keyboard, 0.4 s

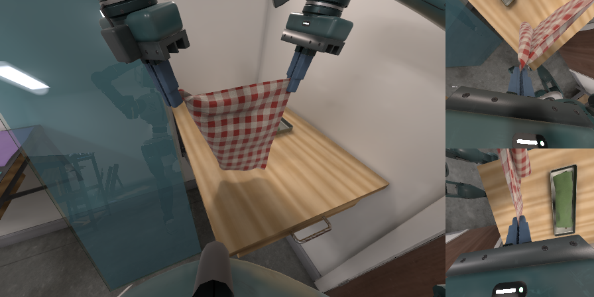R 148 150 372, -19 98 -8, -37 1 93, 2. L -86 135 279, 19 98 7, 81 -12 -57, 4. Base. Head -2 42. Camera 1251, 0 67 74, 100 0 0

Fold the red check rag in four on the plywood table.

L> d3 r1 k3 q14 l1 z3
